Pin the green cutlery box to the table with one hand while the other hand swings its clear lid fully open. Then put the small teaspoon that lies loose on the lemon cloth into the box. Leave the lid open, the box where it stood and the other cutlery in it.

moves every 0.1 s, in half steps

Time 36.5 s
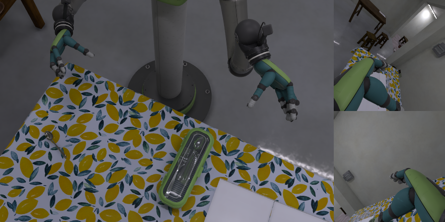C566 R427747400570513430436468430096t515488623i521606624m504606625r487607622l472604602e415790526 L570714344475522406404481521096t515512623i521394624m504394625r487393622l472396602e567781419

hold
Lt507496501i500497499m500499500
Lt537474501i501491496m500491499r500496499
Lt557443487i503475486m500478495r499487495l497496497
Lt548419466i505470479m500462483r497472485l494491493
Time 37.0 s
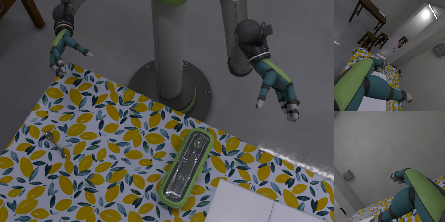C566 R427747400570513430436468430096t515488623i521606624m504606625r487607622l472604602e415790526 L570714344475522406404481521088t554486623i522384620m504383624r487387620l471395602e567781419

Lt508414454i504473478m500466480r496470480l490484486
Lt485441465i503485485m501479484l491484485
Li501495495r498491492l495493493
Lt488492497i501497497m500500499l498498497
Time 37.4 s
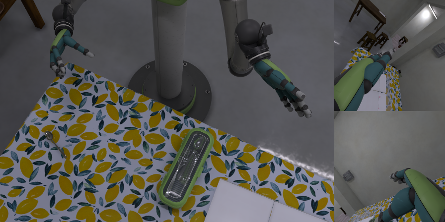C566 R427747400570513430436468430096t515488623i521606624m504606625r487607622l472604602e415790526 L570714344475522406404481521031t563401577i526360602m505348604r483357600l462380589e567781419

Lt494502506i501506506m500530520r500512510l499502501
Lt492511513i502518514m500585515r503557522l502526513
Lt485517515i502525517m501604473r506597495l511566504
Lt479517511i502515510m501572443r506586452l516576470
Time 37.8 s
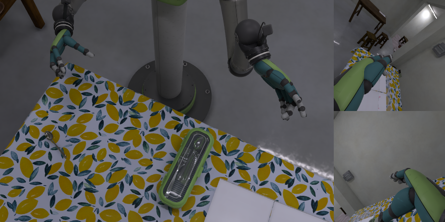C566 R427747400570513430436468430096t515488623i521606624m504606625r487607622l472604602e415790526 L570714344475522406404481521000t550409590i528377615m505436616r488420620l467416606e567781419

Lt483512507i501511505r502543440l511547450
Lt491506502i500508503l507513465
Lt497502500m500500493
Rt504500500i500503499m500499500r500499500l500499500 Lt499502499m500499495r500499497l501499495
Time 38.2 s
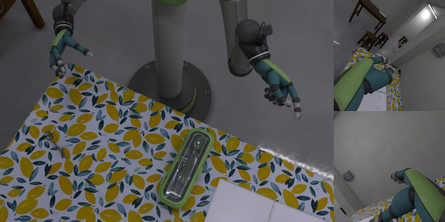C566 R427747400570513430436468430096t515488623i521606624m504606625r487607622l472604602e415790526 L570714344475522406404481521000t533420595i529390621m505460568r490463560l478464559e567781419

Rt519511501i501508497m500485501r500490501l500490505 Ll500498497
Rt516521502i502507497m500483501r499483503l497486506 Ll500499497
Rt509537502i502507497m499487502r497483502l496485506
Rt501538499i502507497m499484499r497483501l497485504
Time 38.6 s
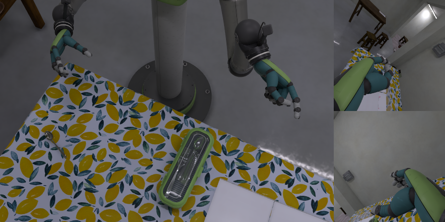C566 R427747400570513430436468430076t531510626i523612622m504590627r486591624l469590609e415790526 L570714344475522406404481521000t532422594i529390621m505459564r490462559l478463555e567781419

Rt500540492i501507497m500484498r499483499l498485503
Rt501538485i501506496m501484497r501484498l500485502
Rt501535480i501506496m501485496r502484497l502486500
Rt500530477i501509494m501485495r502485496l504486499
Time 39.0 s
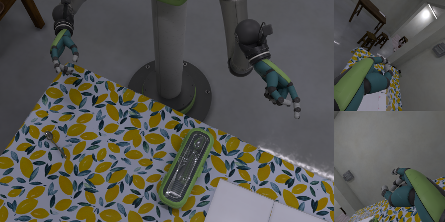C566 R427747400570513430436468430020t532560612i524620617m504570624r486569622l468571612e415790526 L570714344475522406404481521000t532422594i529390621m505459564r490462559l478463554e567781419

Rt500522477i501511492m501486494r502485495l505487498
Ri501511492m501486493r502486494l505487497
Rt500505492i501510491m500487492r502486493l505488496
Ri500507493m500488491r502487492l505488495
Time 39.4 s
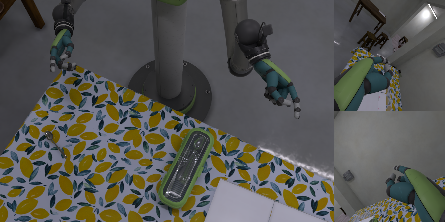C566 R427747400570513430436468430000t533582589i526634607m505551615r488550615l475553608e415790526 L570714344475522406404481521000t532422594i529390621m505459564r490462559l478463554e567781419

Rt504500499i500504496m500489491r501488491l504488494
Rm500490490r501489491l503489494e477490506
Rt504500499m500491490r501490490l505489493e448474513
Rt504500498m500491489r502491489l507490493e435466515
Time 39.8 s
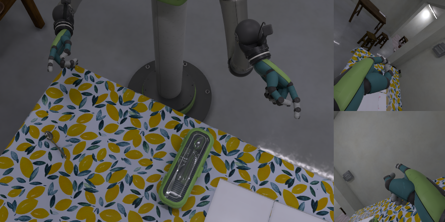C566 R427747400570513430436468430000t536582588i526638603m505537602r490535603l474539601e409787527 L570714344475522406404481521000t532422594i529390621m505459564r490462559l478463554e567781419

Rt505500498m500492488r501491489l509492492e439464512
R500502500t503499499m500493488r501492488l508497494e445466510
Rt494499502m500496490r501494489l506497494e453468507
Rt491500503m501498492r501497491l504498495e459470505
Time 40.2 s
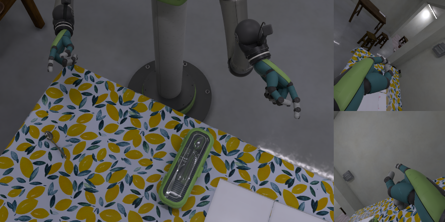C566 R427747400570513430436468430000t539582587i526638603m505528587r492525588l482530592e397780529 L570714344475522406404481521000t532422594i529390621m505459564r490462559l478463554e567781419

Rm501500494r500499493l504499495e465474503
Rm500501495r500500494l504499496e467474502
Rt499500500m500502496r500500494l504499496e471476501
Rm500502496r500501495l504500496e473478500
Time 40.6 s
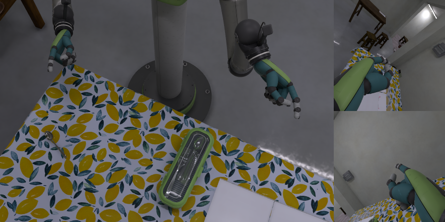C566 R427747400570513430436468430000t532582589i526638603m506529579r492524580l483528588e390775529 L570714344475522406404481521000t532422594i529390621m505459564r490462559l478463554e567781419

Rm500502496r499501495l503500496e473476500
R506504501501500502500m500502496r499501495l503500496e479482498 L499506498500504500500
R529518499503496508500m500502496r499501495l503500496 L498528497499514496500
R555536497505494516500m500502496r499502496l503500495 L494552495499526491500
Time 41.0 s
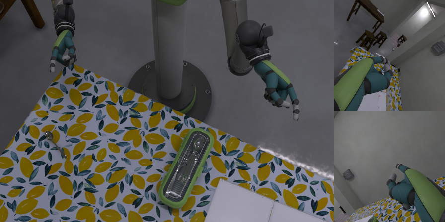C566 R430749400570516431438467429000t532582589i526638603m506531574r492526573l483528583e386771529 L569716344471522407405482525000t532422594i529390621m505459564r490462559l478463554e568783422

R578550495505492524500m500503496r499502496l502500496 L491574491497538490500
R592558498506490528500m500503497r500502496l502500495 L489586491497544490500e539536615
R596562497507490530500m500503497r500503496l502500495 L490590493496546488500e550522614
R598562496507490530500m500503497r500503497l502500495 L490590493496546488500e558508604
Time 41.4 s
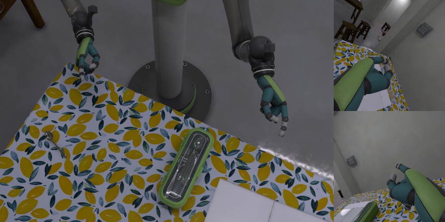C566 R449762399570532436450459424000t532582589i526638603m506535569r492529567l483527577e391777523 L566734342446524420416491554000t532422594i529390621m505459564r490462559l478463554e576790445

R598562496507488530500m500503497r499503497l501500496 L490590490496546488500
R596560497507488530500m500503497r499503497l501501496e521520450 L490590490496546488500
R596562497507490530500m500503497r499503497l501501496e527522448 L490590490496546488500
R598562496507490530500r499503497l501501496e536524447 L487590489497546490500
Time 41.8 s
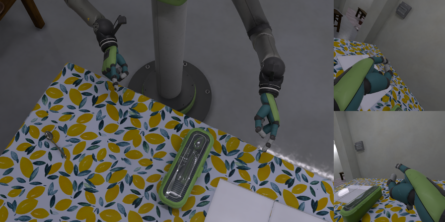C566 R470777399565551443466453419000t532582589i526638603m506539565r491533563l483528572e397782512 L562753341424529442440500580000t532422594i529390621m505459564r490462559l478463554e592785461

R599560497507488530500r499503497l501501496e545526446 L488590487499546488500e593438509
R598560496507488530500r500503497l501501496e549524445 L488592487498546487500e575442485
R598564496508490531500l501501496e555522443 L489592485498546487500e543462467
R598564496507490530500r500501499l500501496 L489592485498546487500e502492452
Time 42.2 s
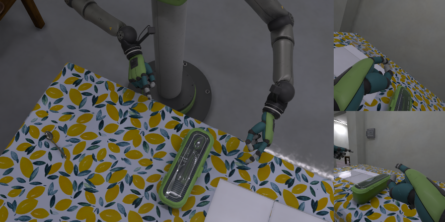C566 R492792398556568451484452414000t532582589i526638603m506540564r491537559l483529567e408788501 L558774339411535471471505596000t532422594i529390621m505459564r490462559l478463554e607774459

R597560494507490530500l500502496 L485588486497546485500
R597562494508490529500l500502497 L482586486495546486500
R599562493508488529500l500502497 L482588486496546488500
R599564493507488530500l500502497e577504442 L482588488498546487500
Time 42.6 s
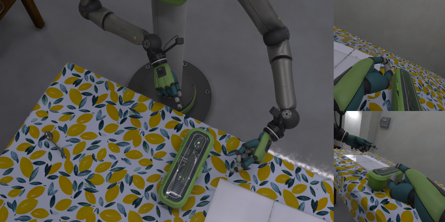C566 R513806397543581460501455411000t532582589i526638603m506540564r490537558l481531563e424791489 L555793337410543502507510599000t532422594i529390621m505459564r490462559l478463554e600777444

R597562491507490530500l500502497e581498444 L482586488497546485500
R595560491506490528500l500502497e581492444 L483584487497544485500
R577550494505492524500l500502497e559482438 L487570489498536487500
R555536495505494516500l500502497e537476439 L491550494499526491500
